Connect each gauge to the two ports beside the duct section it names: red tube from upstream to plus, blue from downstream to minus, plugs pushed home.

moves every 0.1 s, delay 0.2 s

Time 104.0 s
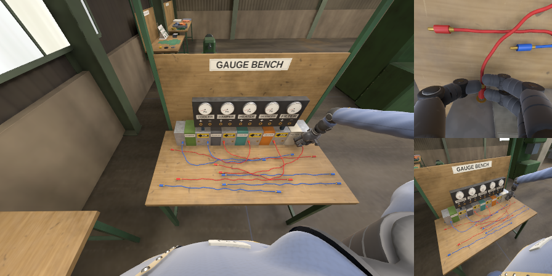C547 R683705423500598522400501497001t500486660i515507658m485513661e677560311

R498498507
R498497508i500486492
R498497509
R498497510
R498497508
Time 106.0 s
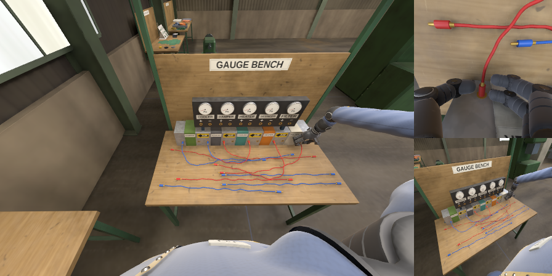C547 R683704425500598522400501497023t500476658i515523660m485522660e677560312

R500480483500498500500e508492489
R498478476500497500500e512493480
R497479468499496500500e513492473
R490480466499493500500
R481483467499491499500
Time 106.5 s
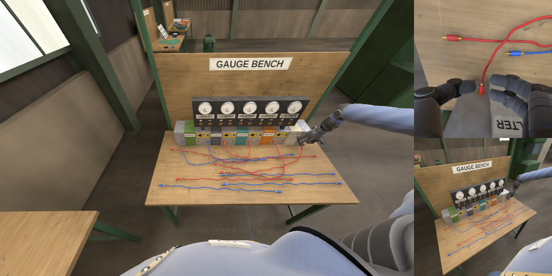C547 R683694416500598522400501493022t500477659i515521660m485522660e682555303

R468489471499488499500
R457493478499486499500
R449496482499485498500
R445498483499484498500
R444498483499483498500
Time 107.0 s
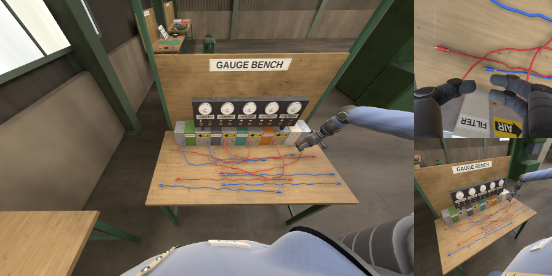C547 R665689401497598521405504470022t500477659i515521660m485522660e688553289

R444497483499483499500e497498510
R444497483500483499500
R444497484500483499500
R444498483499484498500
R444498483500484498500
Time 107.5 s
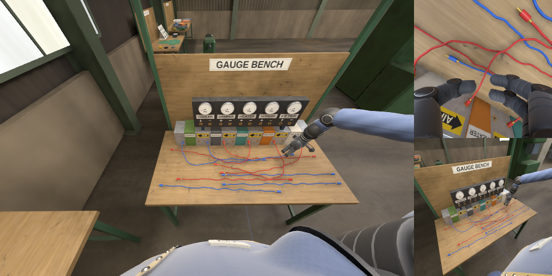C547 R638688393495598519417507444022t500477659i515521660m485522660e688552291

R444498484500483499500e492500519
R444497483500483499500e490499522
R444497483500484498500e489499525
R443498483501484498500
R443498483501483499500
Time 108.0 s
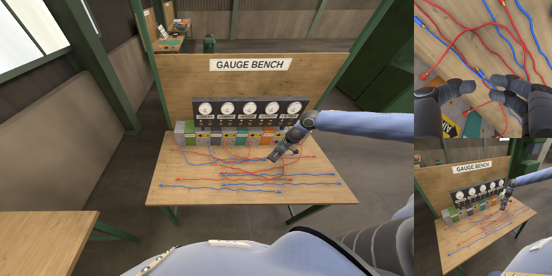C547 R605687383493598517441510420022t500477659i515521660m485522660e682552304

R444498483500483499500
R445497483500484499500e480502532
R444498484501484499500e478501534
R445498484501484499500e476503534
R448500484501485498500e473505535
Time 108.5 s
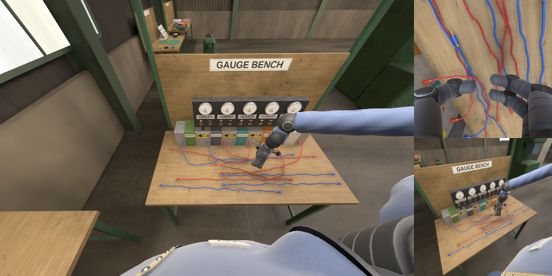C547 R578687375491598517466513407022t500477659i515521660m485522660e675554317

R452504485501487499500e474506532
R458509487501490500500
R467514489501493500500
R472517491500494500500
R475520492500496500500
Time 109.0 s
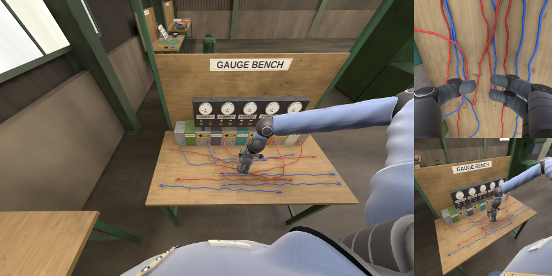C547 R553690368489598516490515402022t500477659i515521660m485522660e660556336

R476521492501497500500
R476521492501497500500e481515515
R477520492500497500500
R480517494500497500500
R484514494
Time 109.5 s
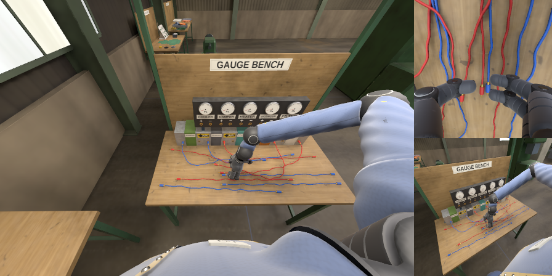C547 R540702364489598516497516401022t500477659i515521660m485522660e647565347

R490508496501499500500
R494503498501499500500
hold
hold
R499499499
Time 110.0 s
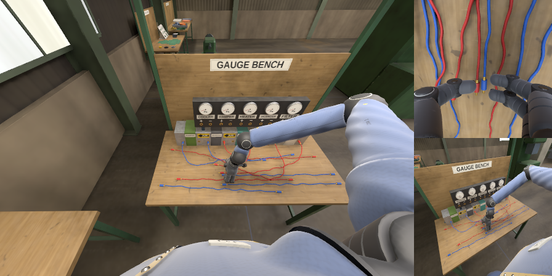C547 R535708362488598516500516401022t500477659i515521660m485522660e640570352

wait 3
R495499499500499501500t500505500i500496500m500495500
R489499501499499502500
R481500503499499504500t500501500i500499500m500499500
R474500505499499505500t500504498i500496499m500497499e493503505
R472500505498498505500t500501500i500499500m500499500
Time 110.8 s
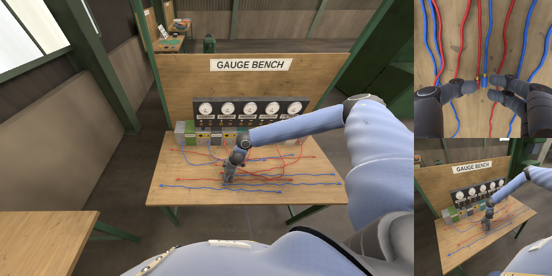C547 R531708363486598515501515401015t500481658i515518660m485518660e640571352

R472500506498498505500t500504498i500496499m500496499
R477503504498498505500t500500501i500500501m500500501
R482505503499499504500
R491508502
R497510502
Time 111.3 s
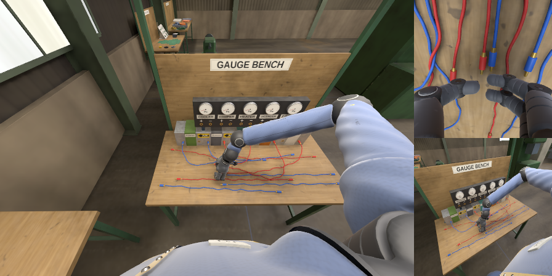C547 R518710365477597511502512401011t500483658i515516660m485516660e634574355

R500507505
R501502509
R502499512
R502498513
R502497513
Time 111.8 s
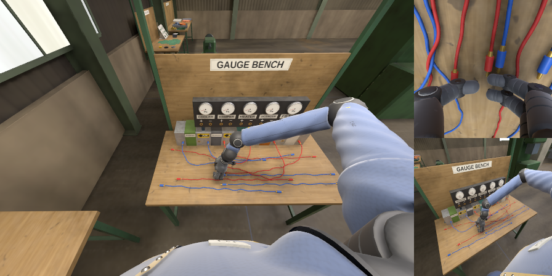C547 R517714369476596511502512401012t500482658i515517660m485517660e633577356

R502496512e501494501
R502491507
R502486501t500496500i500504500m500504500
R508488493498500498500t500495500i500505500m500505500
R514493486497500497500
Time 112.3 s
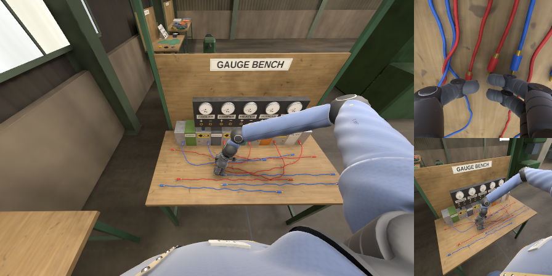C547 R518711375476596511502512401012t500482658i515517660m485517660e633574356

R517497482496500496500
R519500481495500495500
R521500481495500494500
R520500482495500495500e503495498
R514500486496500496500e502494500
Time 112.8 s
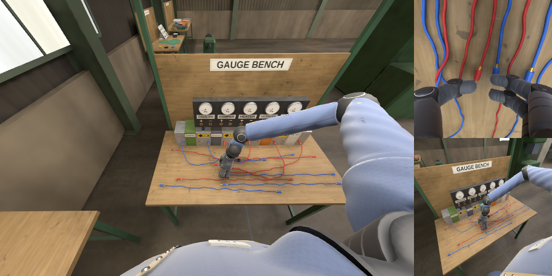C547 R527709367482598504503505400022t500477658i515522660m485522660e636571354

R509500490497500497500
R504499495
hold
hold
hold
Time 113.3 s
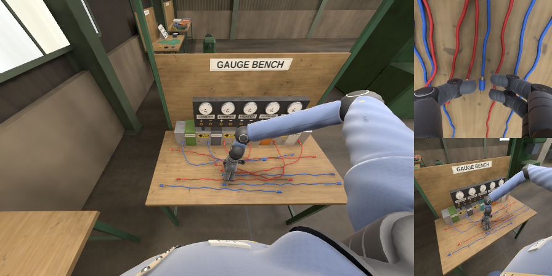C547 R534709362487599499503500400022t500477658i515522660m485522660e638569354

R499502499500501499500
R499505499500502499500
R499509499500502499500
R499511500t500503501i500496500m500496500
R499510499501501500500t500504499i500497499m500497499
R499506498t500503500i500497500m500497500
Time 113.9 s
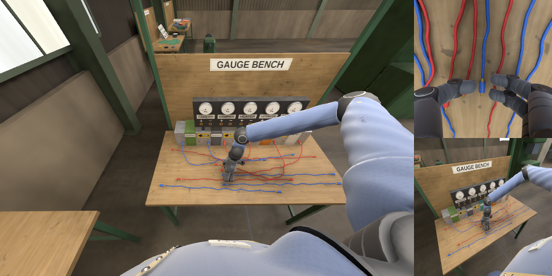C547 R534712362488599499501499400022t500477658i515522660m485522660e636570355

R499502498t500504498i500497498m500497498
R499500499t500506497i500495497m500495497
Rt500507497i500494497m500494497
R499500500t500507497i500494498m500494498
Rt500506497i500494498m500494498
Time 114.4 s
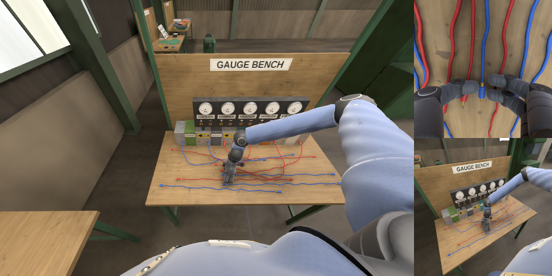C547 R534715362488599500500500400012t500483657i515517659m485517659e636573354

Rt500506498i500495499m500493498
Rt500507497m500492497
R499496499i500495499
R499492499t500507497m500491496
R499487499t500508497i500495498m500490496
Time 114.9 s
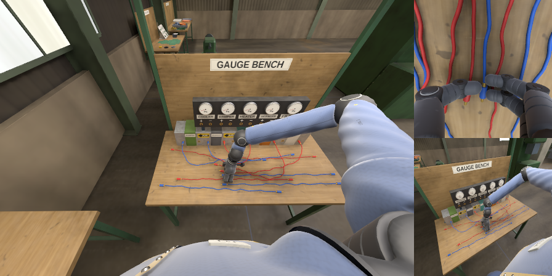C547 R534715362488599500500500400005t500486656i515512658m485516659e636573354

R499484498i500495498
R499484498t500509496i500495498m500490496
R500486499t500509495i500494498m500489496
R499491499m500489495
Rt500510495
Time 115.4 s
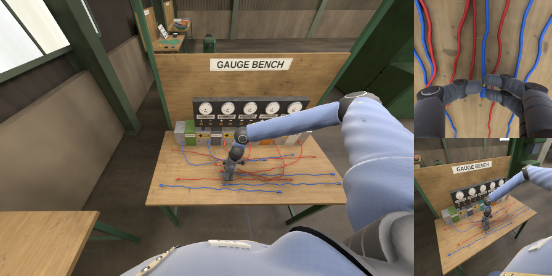C547 R534709362488599500500500400004t500487658i515511658m485516660e637570354

Rt500510494i500494497m500488494
hold
R499499499i500493497
R496499499
R490499500e491499506
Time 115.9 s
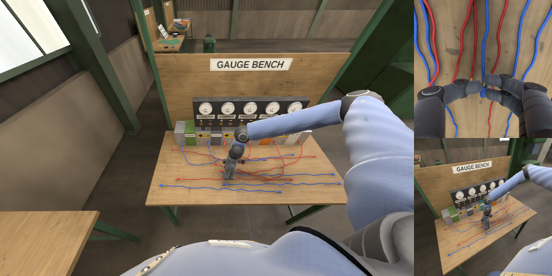C547 R534708362488599500500500400003t500487658i515510659m485516661e638569354

R482499502
R475499504500501500500
R471500505
R472501505
R477503503500501500500
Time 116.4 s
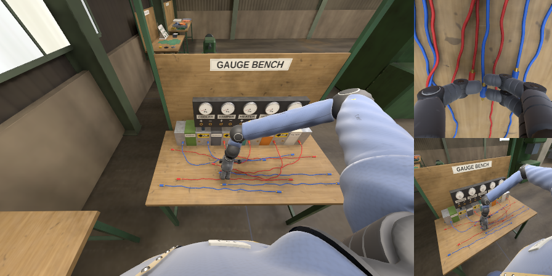C547 R525708364488599500499500400003t500487659i515510659m485515661e628570360

R482506502
R487510502
R491511500e491508503
R495509500e495504502
R497505500
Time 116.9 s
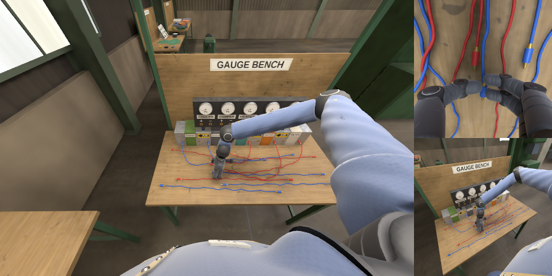C547 R516711366488599500498500400003t500487659i515510659m485515661e621573363

R498501499t500506496i500498498m500492496
Rt500496499i500506500m500501498
Rt500490500i500512501m500506499
Rt500489501i500513501m500508500
Rt500492501i500509501m500507501
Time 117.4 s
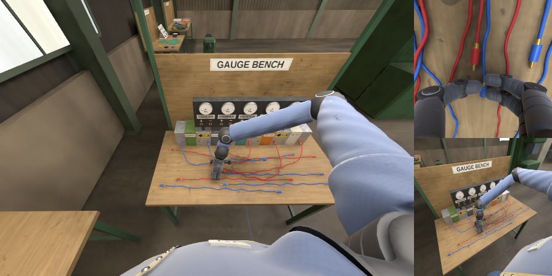C547 R515714366488599500498500400004t500486658i515511659m485515661e619575364

hold
Ri500501500m500501500
hold
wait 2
R499497499
R499496499
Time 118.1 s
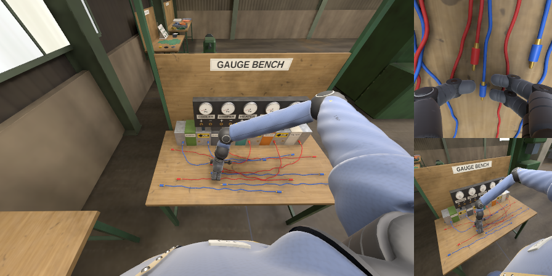C547 R515714366488599500498500400024t500476659i515523660m485522660e619575364

hold
hold
hold
R499499499497500500500t500501500i500499500m500499500
R499499498494501500500
R500502498493502500500
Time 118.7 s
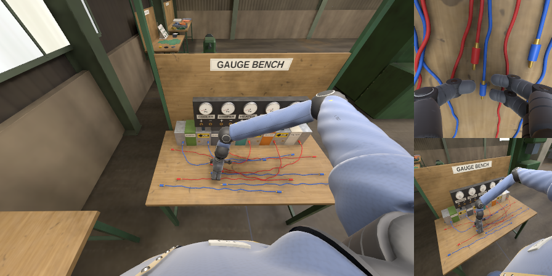C547 R514714366488599500498499400024t500476659i515523660m485522660e619574364

R500505498494502500500t500504500i500496500m500496500
R500506498496501501500t500502499i500498499m500498499
R499505499t500503500i500497500m500497500
Rt500502499i500498499m500497499
Rt500505498i500495498m500495498
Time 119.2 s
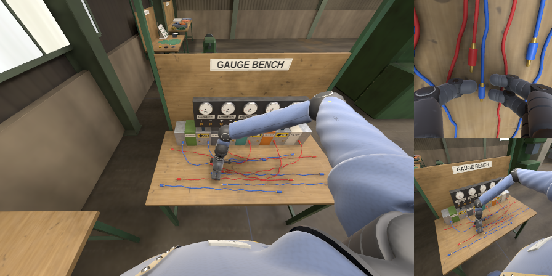C547 R515716365487599490496489401018t500479658i515520660m485519660e618576364

Rt500509496i500492496m500492496
Rt500509496i500492497m500492497
R500499499i500494498
R500495499t500503499i500497500m500496499
R500492499t500501500i500500501m500498500
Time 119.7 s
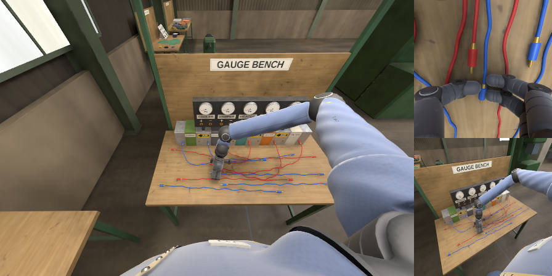C547 R514717365487599490496489401006t500485656i515514657m485514658e618576364

R499487499t500502500i500499501m500497500
R499484499
R499484499i500498500
R499486499t500503499m500496499
R499491499i500497499
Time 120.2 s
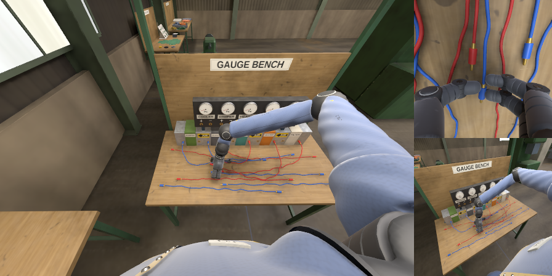C547 R515712365487599490496489401006t500485657i515513659m485514659e620574364

hold
Rt500504499
Rm500496499
hold
R499496499m500495498
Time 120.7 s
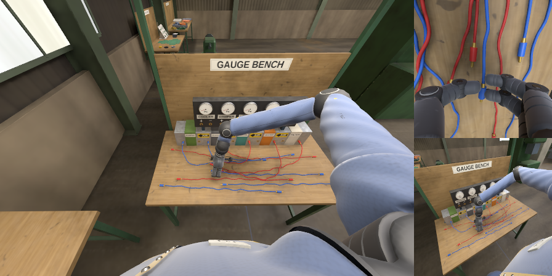C547 R515709365487599490496489401005t500485657i515512659m485514660e620572364

R499493499t500504498i500497499
R500488500500503500500
R501482500500506500500e507490498
R504476502501510500500e514487495
R506472504501515501500e520487491
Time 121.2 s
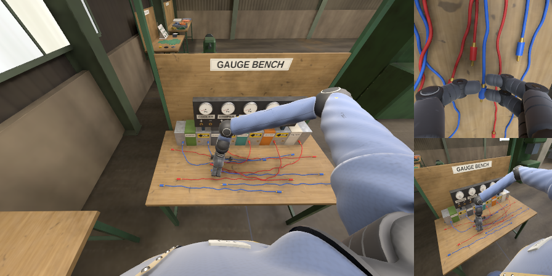C547 R515706365487599490494489401005t500485658i515512659m485514660e621571363

R508469506502520502500e526487487
R510468508502524502500t500505498m500494498e526486486
R511469508502526501500t500506497i500496498m500494497
R511470509503526501500t500507497i500495498m500493497
R513472511503526501500t500508496i500494497m500491496
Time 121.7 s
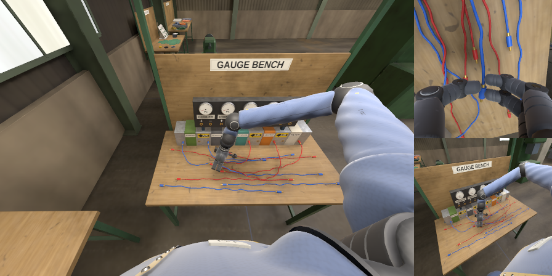C547 R519690370482598499459492409005t500485658i515512660m485514660e634562358

R515478513503527501500t500509495i500493497
R519486518503527501500t500510494i500492496m500489495
R523495524503527500500t500511494e513497490
R527504529503526499500e510500492
R528511532503526499500e509505493
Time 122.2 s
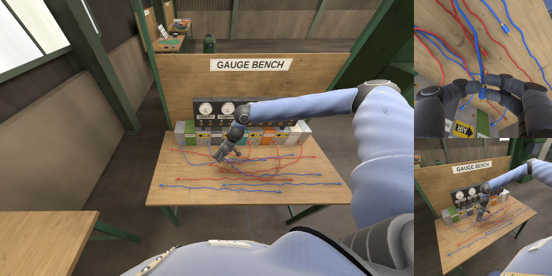C547 R527679377483598512423495436004t500486658i515510659m485514661e642559352

R528517533503524499500e507509494
R525520532503520499500e504511496
R521521528503516499500e500512498
R516522525503512499500e497514500
R512523523502509499500e495513502
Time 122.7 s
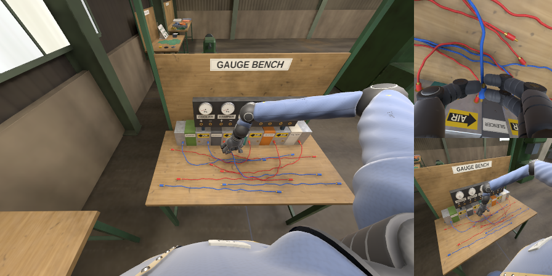C547 R543688397493597523402498479003t500486659i515510659m485514661e645562349

R509524522501507499500
R508523521501505499500
R507522518501504499500
R505516514502504500500
R504512510501503500500
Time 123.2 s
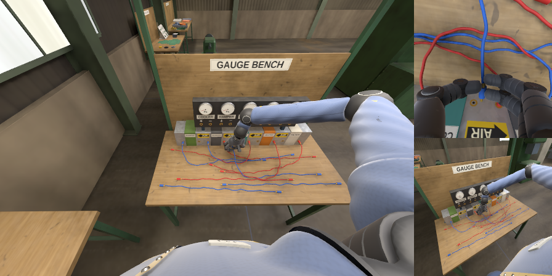C547 R549700408498597525400500494003t500486659i515510659m485514661e641568351

R503507506501502500500
R501503503t500508496i500495498m500491496
R500500500t500505497i500497499m500493497
hold
hold
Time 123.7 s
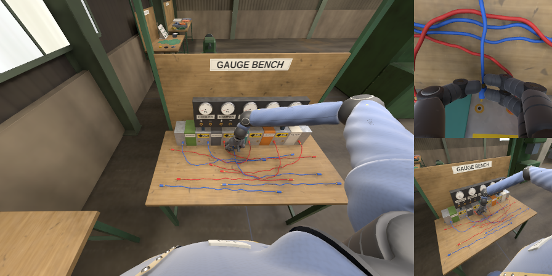C547 R552707414499596526400500499003t500486659i515510660m485514661e640572351

R500498501
R500498504500499500500
R500498506
R501497507501498499500
R501497506e498498502
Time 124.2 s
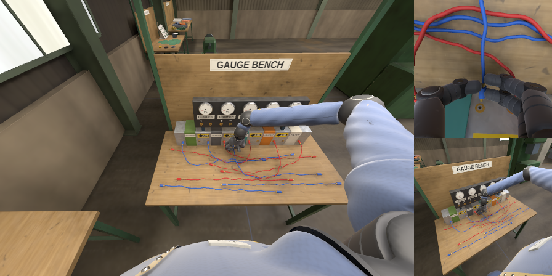C547 R552707416499596527400500498004t500486659i515511660m485514661e639572352

R501498505500499500500e499496502
R500498505e499499501
R499497505
R499497504
R499497504
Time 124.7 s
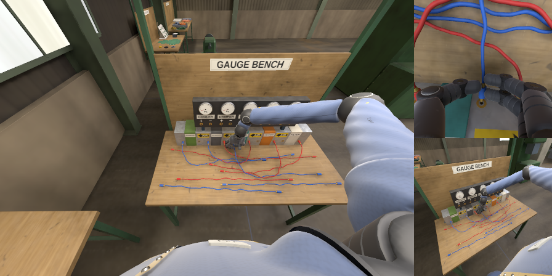C547 R553706419499596527400500496004t500486659i515511660m485514661e639570352

R499496503
R499496502
R499495503t500507496i500496497m500492496
Rt500508496i500495497m500491496
R498497503t500509495m500490495
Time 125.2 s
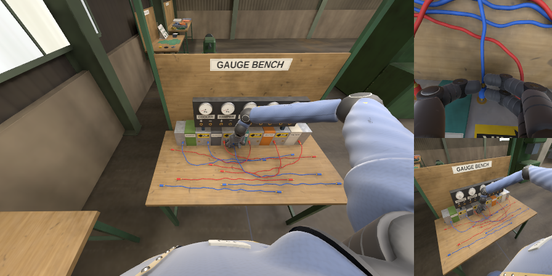C547 R553706421499596527400500496004t500486659i515511660m485514661e638570353

R498498502t500510494i500494497m500489494
Rt500511493i500493496
Rt500512493m500488493
Rt500514491i500491495m500486492
R498497503t500520487i500487492m500481489
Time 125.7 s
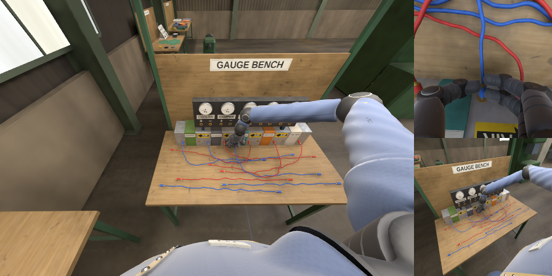C547 R553705422499596527400500496003t500486659i515509659m485514662e638570353

R498497505t500521486i500486491m500480488
R498497507
R498498506t500521485i500487492m500479488
R498498507
R498498509
R498497510
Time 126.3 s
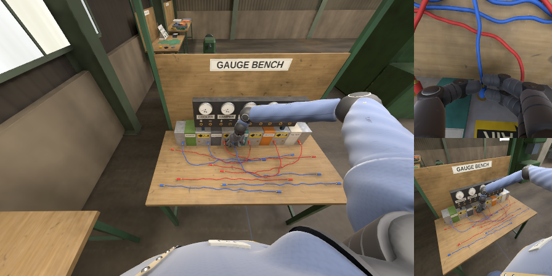C547 R553705423499596527400500496002t500486659i515507658m485514661e637570354

R498497510
R498497510
hold
hold
R498497505
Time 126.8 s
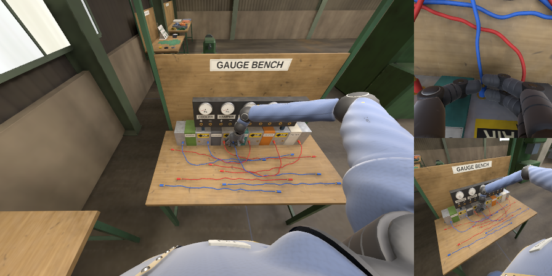C547 R552706425499596527400500496002t500486659i515507658m485514662e637571355

R499498503
R499498501t500515489i500493495m500485491
R499498499500499500500t500501497i500505500m500498496
Rt500492500i500513501m500507498
R499498499t500490501i500514502m500508499
R499497499t500490501i500513502m500509500
